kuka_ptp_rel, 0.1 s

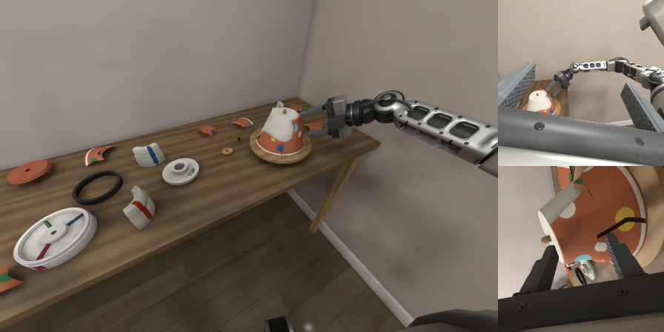R joints 62 65 -64 83 -56 42 36, 583 -290 141, 58 65 -48, -32 -36 -88, 61. L joints 71 39 0 117 -65 78 -9, 319 134 519, 18 -98 -7, -96 -16 -24, 110. Torso joints 417. Base. Head -10 44. Camera 121 -14 434, 71 -13 -69, -17 -98 0

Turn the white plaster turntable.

R: PTP_REL {A1 -1.70, A2 -0.80, A3 2.12, A4 -1.96, A5 3.73, A6 1.44, A7 -4.76}
